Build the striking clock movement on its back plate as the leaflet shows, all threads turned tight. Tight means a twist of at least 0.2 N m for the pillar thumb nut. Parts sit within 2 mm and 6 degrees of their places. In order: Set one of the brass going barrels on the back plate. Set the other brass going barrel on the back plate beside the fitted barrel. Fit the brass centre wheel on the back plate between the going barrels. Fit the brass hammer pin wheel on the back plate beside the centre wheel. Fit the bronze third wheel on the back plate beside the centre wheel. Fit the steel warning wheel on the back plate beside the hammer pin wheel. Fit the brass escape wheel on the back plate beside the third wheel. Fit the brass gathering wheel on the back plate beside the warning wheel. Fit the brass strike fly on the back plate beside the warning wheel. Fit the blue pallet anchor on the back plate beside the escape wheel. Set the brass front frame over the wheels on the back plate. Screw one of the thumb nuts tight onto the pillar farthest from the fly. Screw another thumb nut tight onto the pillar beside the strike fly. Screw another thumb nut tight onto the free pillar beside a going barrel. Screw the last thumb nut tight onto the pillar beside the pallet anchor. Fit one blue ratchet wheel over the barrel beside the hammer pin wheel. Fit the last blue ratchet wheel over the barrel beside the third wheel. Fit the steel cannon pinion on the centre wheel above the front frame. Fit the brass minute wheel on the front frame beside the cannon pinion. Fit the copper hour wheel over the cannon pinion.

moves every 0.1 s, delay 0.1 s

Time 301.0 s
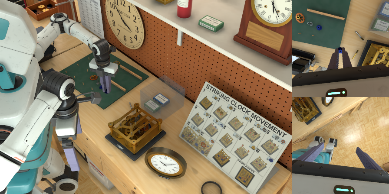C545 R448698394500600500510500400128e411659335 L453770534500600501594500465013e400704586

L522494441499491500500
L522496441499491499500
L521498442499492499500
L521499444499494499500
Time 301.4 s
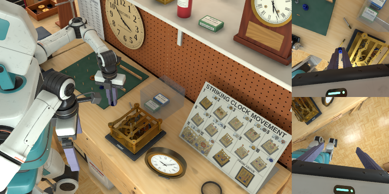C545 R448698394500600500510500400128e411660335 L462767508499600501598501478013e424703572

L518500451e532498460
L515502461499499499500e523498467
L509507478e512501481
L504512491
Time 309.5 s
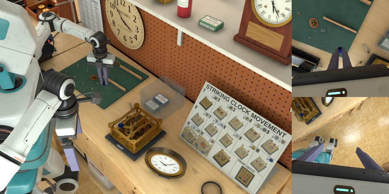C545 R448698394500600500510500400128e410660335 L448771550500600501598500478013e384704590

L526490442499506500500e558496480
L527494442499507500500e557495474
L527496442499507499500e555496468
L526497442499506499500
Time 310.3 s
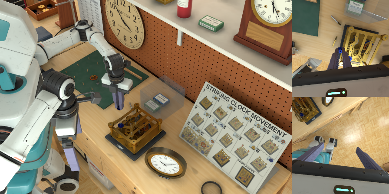C545 R448698394500600500510500400128e410660336 L471766500499600500592501460013e432702564

L525501445499504499500
L522502453
L517504464
L510510480
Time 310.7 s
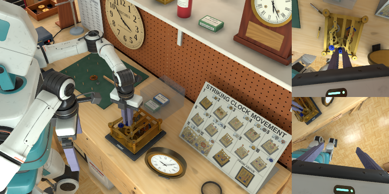C545 R448698394500600500510500400128e410660336 L481766477499600501589501455013e445702542

L504514494
L501510501
hold
hold
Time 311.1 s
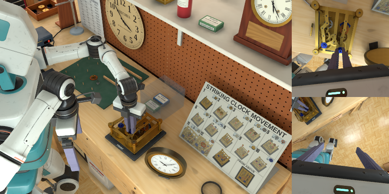C545 R448698394500600500510500400128e410660336 L484770472500600500589500455013e447704537

hold
L501501500
hold
L500503500
L500505500
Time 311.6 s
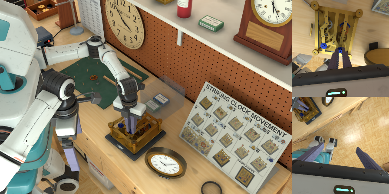C545 R448698394500600500510500400128e410660336 L484771472500600500589500455013e447704537

L500506500
L500506500
L500505500
L500505500
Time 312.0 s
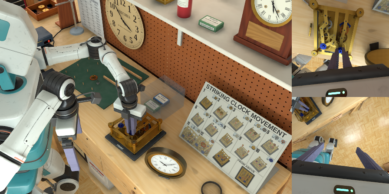C545 R448698394500600500510500400128e410660336 L484773472500600500589500455013e447705537

L500506500
L500505500
hold
hold
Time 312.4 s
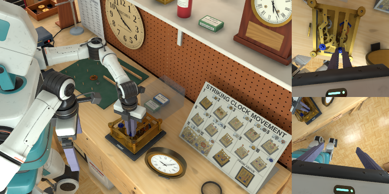C545 R448698394500600500510500400128e410660336 L484775472500600500589500455013e447706537

L500501500500500500510
L500501500500500500506
hold
hold
hold
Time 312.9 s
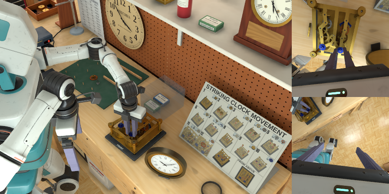C545 R448698394500600500510500400128e410660336 L484776472500600500589500455023e447706537

hold
hold
hold
L500488500
L500476502
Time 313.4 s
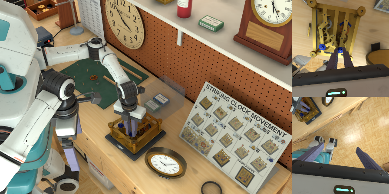C545 R448698394500600500510500400128e410660336 L484775472500600500589500455019e447706537

L497467508
L491466517
L483475535500499500500
L476488550500497501500
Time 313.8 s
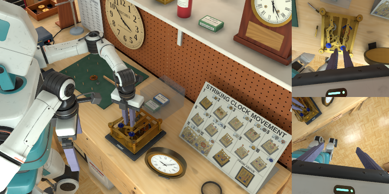C545 R448698394500600500510500400128e410660336 L481761477501600500589499455019e445700541

L473497557500496501500e470496552
L472500558501496501500
L472500558501496501500
L472501558500496501500
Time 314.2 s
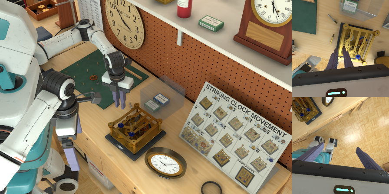C545 R448698394500600500510500400128e410660335 L470760501501600500592499460019e433699563

L472501559500496501500
L472502559501496501500
L472503558501495501500
L472505558500495501500
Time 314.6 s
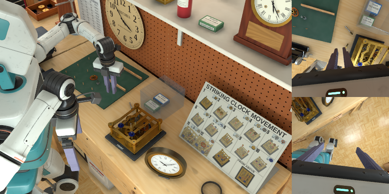C545 R448698394500600500510500400128e410660335 L458760527501600500594499466019e411701581

L472507558500496501500
L472508557501496501500
L473512557501496501500
L474516556501496501500
